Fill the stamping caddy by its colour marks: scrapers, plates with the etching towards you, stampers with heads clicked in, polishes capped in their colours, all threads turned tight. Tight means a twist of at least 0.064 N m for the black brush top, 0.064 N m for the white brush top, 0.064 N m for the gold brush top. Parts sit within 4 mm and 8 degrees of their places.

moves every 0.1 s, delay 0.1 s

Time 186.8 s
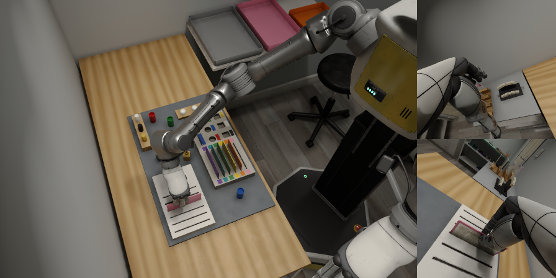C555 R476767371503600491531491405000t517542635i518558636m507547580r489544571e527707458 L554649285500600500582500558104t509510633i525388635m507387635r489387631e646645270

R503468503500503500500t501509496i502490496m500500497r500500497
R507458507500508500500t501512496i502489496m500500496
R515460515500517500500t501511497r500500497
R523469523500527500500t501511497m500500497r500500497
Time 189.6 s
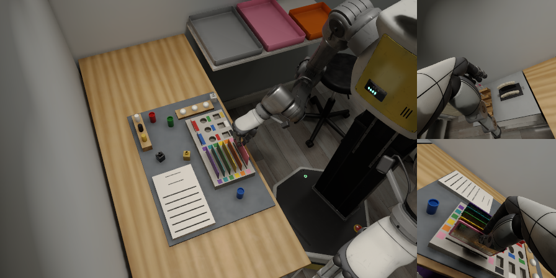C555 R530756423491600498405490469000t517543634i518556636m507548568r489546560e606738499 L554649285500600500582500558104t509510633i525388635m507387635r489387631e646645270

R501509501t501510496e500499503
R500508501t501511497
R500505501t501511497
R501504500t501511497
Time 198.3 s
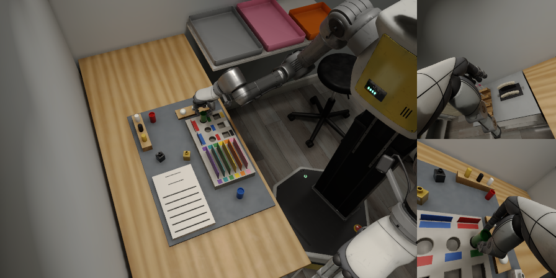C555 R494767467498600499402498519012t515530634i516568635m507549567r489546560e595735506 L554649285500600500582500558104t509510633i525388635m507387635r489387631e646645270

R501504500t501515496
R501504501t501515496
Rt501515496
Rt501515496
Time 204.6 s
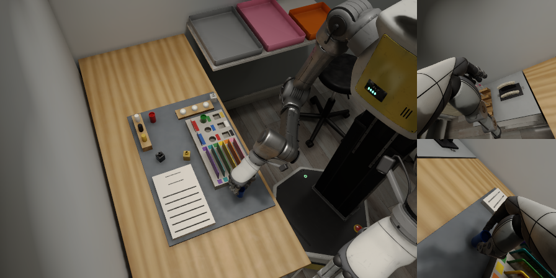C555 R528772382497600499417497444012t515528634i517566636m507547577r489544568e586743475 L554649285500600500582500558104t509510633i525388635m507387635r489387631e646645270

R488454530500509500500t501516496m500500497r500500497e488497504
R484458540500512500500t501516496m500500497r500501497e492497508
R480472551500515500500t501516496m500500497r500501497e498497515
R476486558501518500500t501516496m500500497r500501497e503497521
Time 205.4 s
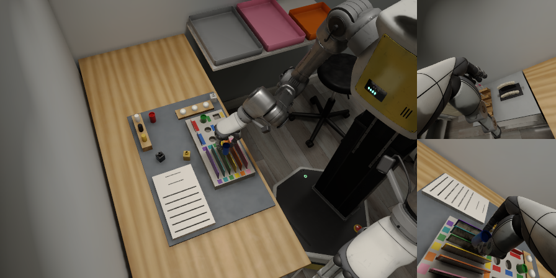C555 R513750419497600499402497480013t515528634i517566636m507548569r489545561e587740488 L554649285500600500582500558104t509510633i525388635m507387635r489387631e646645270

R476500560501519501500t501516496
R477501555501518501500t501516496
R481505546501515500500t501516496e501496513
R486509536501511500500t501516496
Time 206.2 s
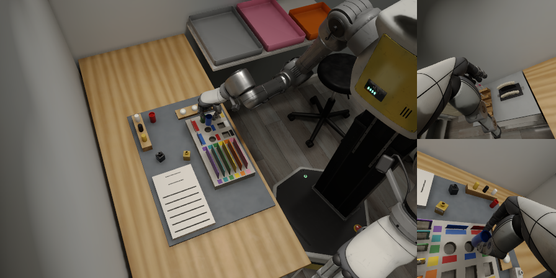C555 R498757455497600500402497518013t515528634i517566636m507549567r488546560e593738499 L554649285500600500582500558104t509510633i525388635m507387635r489387631e646645270

R501515500t501516496
R501509500t501516496
R501504500t501516496
Rt501516496
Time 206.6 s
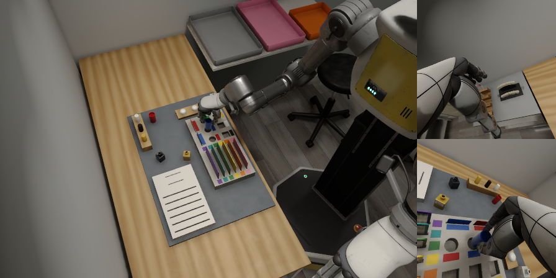C555 R498764455497600501402497518013t515528634i517566636m507549567r488546560e596738498 L554649285500600500582500558104t509510633i525388635m507387635r489387631e646645270

R501499501500501500500t501516496
Rt501516496
Rt501516496
Rt501516496
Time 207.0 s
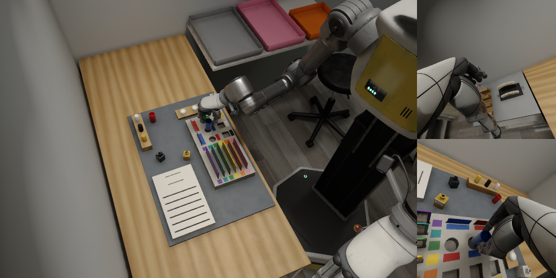C555 R498764455497600501402497519013t515528634i517566636m507549567r488546560e596738498 L554649285500600500582500558104t509510633i525388635m507387635r489387631e646645270

Rt501516496
R501499500t501516496
Rt501516496
Rt501516496
R501499500t501516496
Rt501516496
Rt501516496
R500501500t501516496
R498503500500500498500t501516496
R498504500t501517496
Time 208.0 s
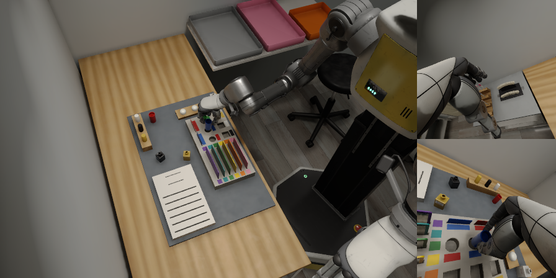C555 R498765455497600501402497519013t515528634i517566636m507549567r488546560e596738498 L554649285500600500582500558104t509510633i525388635m507387635r489387631e646645270

R499505500t501517496
R501506500t501516496
R501506501t501516496
R501506501t501516496
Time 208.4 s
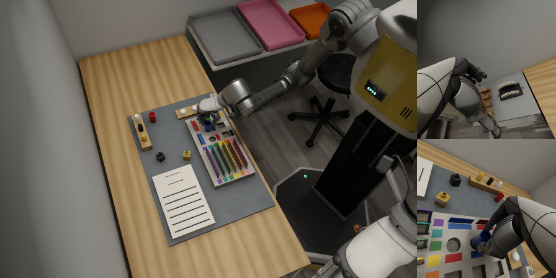C555 R498767455499600501402498519013t515528634i517566636m507549567r488546560e595739497 L554649285500600500582500558104t509510633i525388635m507387635r489387631e646645270

R501505501t501517496
Rt501517496
Rt501517496
Rt501517496
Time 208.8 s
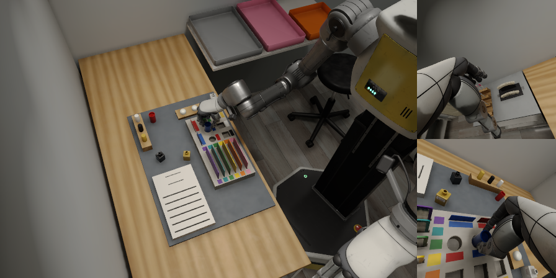C555 R498769455499600501402498519013t515528634i517566636m507549567r488546560e596739497 L554649285500600500582500558104t509510633i525388635m507387635r489387631e646645270

Rt501517496
Rt501517496
R501502501t500508498i501493498
R501505501t500499500i500499500
R501507500i500501500
R500507500
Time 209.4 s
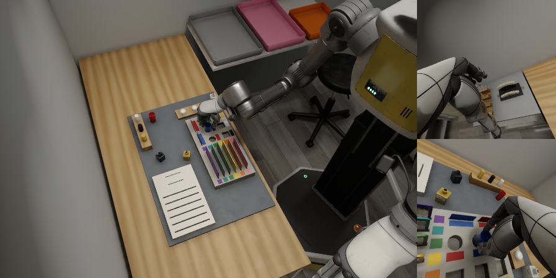C555 R498771455499600501402498519015t515527635i516567636m507549567r488546560e596739497 L554649285500600500582500558104t509510633i525388635m507387635r489387631e646645270

R500504500t500500499i500501500
R501501501t500499500i500501500
R501498501t499496500i499505500m500500501r500500501e496498503
R501495500t499493500i500510500m500500502r500498505e495498503
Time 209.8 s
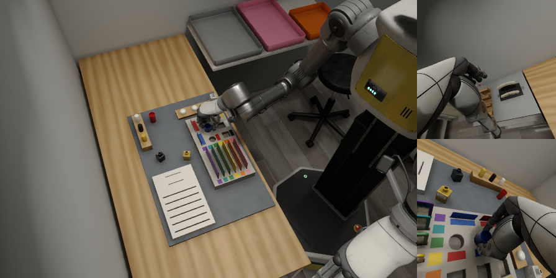C555 R498772455498600501402498519017t514525634i516569636m507549567r488546560e597739497 L554649285500600500582500558104t509510633i525388635m507387635r489387631e646645270

R501489500t499492500i500512500m500498508r501497507e494499501
R501482500t499495500m500500506r501497507e493499499
R495480502500498500500t500499500m500500507r500499506
R486485505500494500500t500501500m500500506r500500504
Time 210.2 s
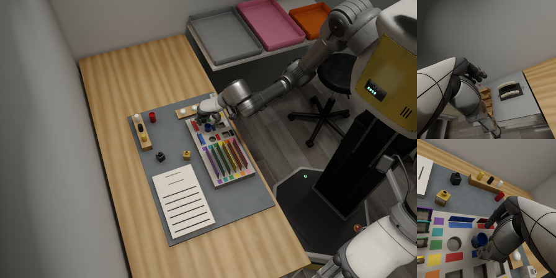C555 R497767455498600501402498519030t513518634i516581636m507548574r489543568e595738498 L554649285500600500582500558104t509510633i525388635m507387635r489387631e646645270

R472492509500489500500t500502500
R455497514500483500500
R443498517499479500500r500500501
R438499519499476501500m500500501
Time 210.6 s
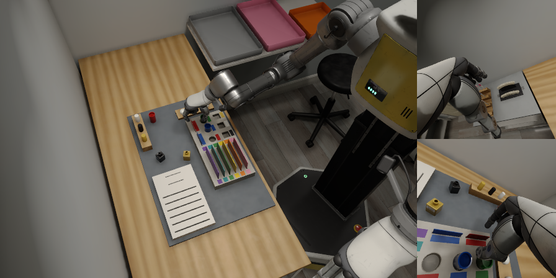C555 R483764459499600501400499499029t513520634i516582636m507547579r489543571e585733504 L554649285500600500582500558104t509510633i525388635m507387635r489387631e646645270

R437498519499475502500
R436497519499476502500
R439497519499477502500
R443497518499478501500
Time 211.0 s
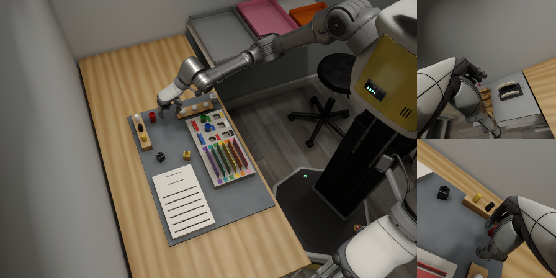C555 R456765467498600500407498464029t513520634i516582636m507547580r489543571e563719514 L554649286500600500582500558104t509510633i525388635m507387635r489387631e646645270

R454497515499483502500
R469496510499489502500
R485500505499494501500
R496504502
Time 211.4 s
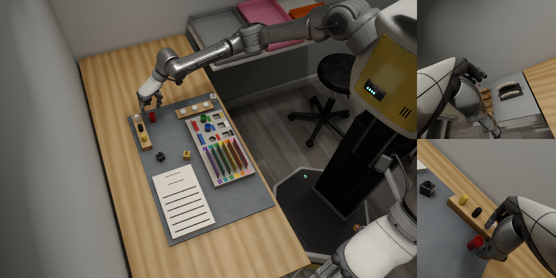C555 R438764473498600498417497445029t513520634i516582636m507547580r489543571e545705513 L554649286500600500582500558104t509510633i525388635m507387635r489387631e646645270

R501508501500500501500
R502510500
R501508499
R501504499
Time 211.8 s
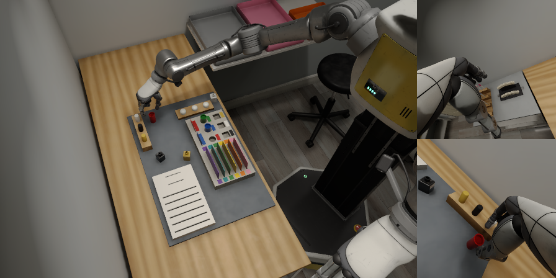C555 R438768473497600498417497444029t513520634i516582636m507547580r489543571e544705511 L554649286500600500582500558104t509510633i525388635m507387635r489387631e646645270

hold
hold
hold
hold
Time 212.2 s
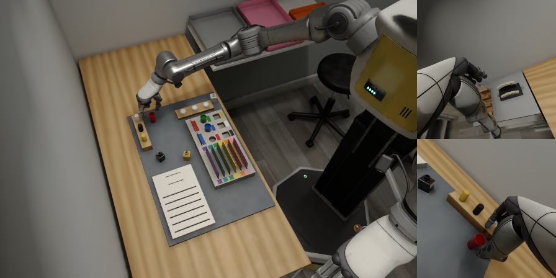C555 R438769473497600498417497444029t513520634i516582636m507547580r489543571e544706510 L554649286500600500582500558104t509510633i525388635m507387635r489387631e646645270

hold
R502498499
hold
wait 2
R501503500t501504500i500495500
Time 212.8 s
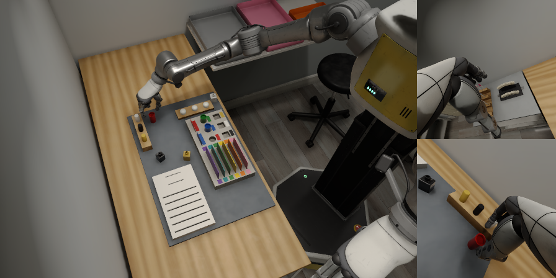C555 R438769473497600498417496444029t513520634i516582636m507547580r489543571e544706510 L554649286500600500582500558104t509510633i525388635m507387635r489387631e646645270

R501508500501500500500t501505500i500493500
R501511500t501505500
R501511501t501505500i500493500
R502508500t501505500i500493500
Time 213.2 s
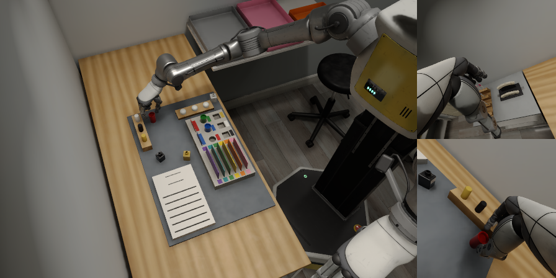C555 R438773473497600499417497444021t514525634i516576636m507547580r489543571e543707509 L554649285500600500582500558104t509510633i525388635m507387635r489387631e646645270

R502504500t501505500i500493500
Rt501505500i500493500
Rt500501499i500497499
Rt500506499i501492498m500500499r500500499
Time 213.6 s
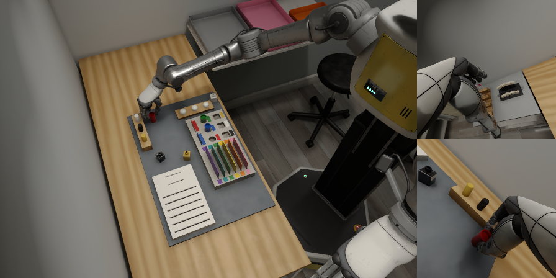C555 R438775473497600499417497444013t515529635i516569637m507547580r489543571e543708508 L554649286500600500582500558104t509510633i525388635m507387635r489387631e646645270

R502498499t501511497i502488496m500500496r500500497
R505491498500502501500t501516496i502485495
R511482496500505501500t501516496m500500497r500500497
R521470492500510500500t501516496m500500497r500500497
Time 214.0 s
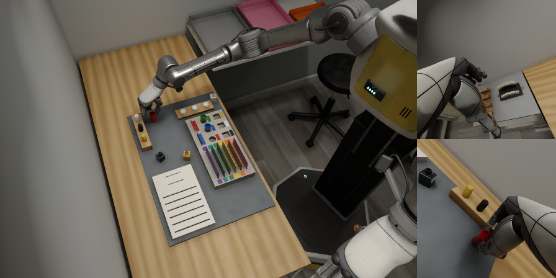C555 R439773473497600499416497446012t515529634i517567635m507548577r489543569e544708508 L554649285500600500582500558104t509510633i525388635m507387635r489387631e646645270

R531462486500514499500t501516496i502486496m500500497r500500497
R543469481500519500500t501516496m500500497r500500497
R551481477500522500500t501516496m500500497r500501497e538533495
R557491474499524500500t501516496m500500497r500501497
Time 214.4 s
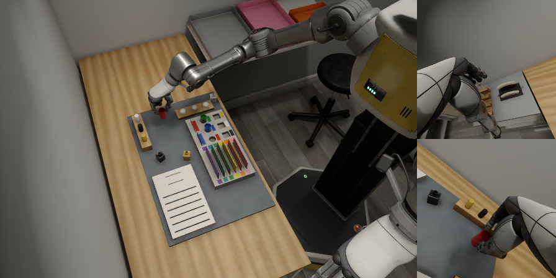C555 R453760466496600500406496466012t515529634i516567636m507548574r489543565e555713515 L554649286500600500582500558104t509510633i525388635m507387635r489387631e646645270

R560496473499523500500t501516496m500500497r500501497
R562499473500521499500t501516496m500500497
R562500473500519499500t501516496m500500497r500501498
R559500474500516499500t501516496m500501497
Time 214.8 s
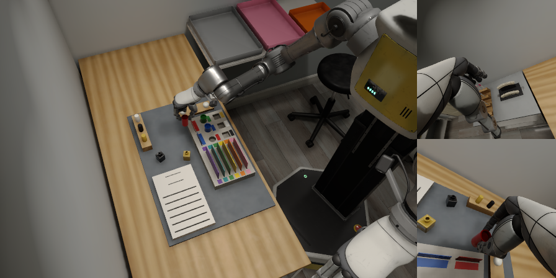C555 R478759455496600500400496498012t515529634i516567636m507548570r489545562e574728507 L554649285500600500582500558104t509510633i525388635m507387635r489387631e646645270

R554501476501513499500t501516496r500502499
R544501480501510499500t501515496
R534501484500507499500t501515496e517509485
R523501490t501516496e509505491
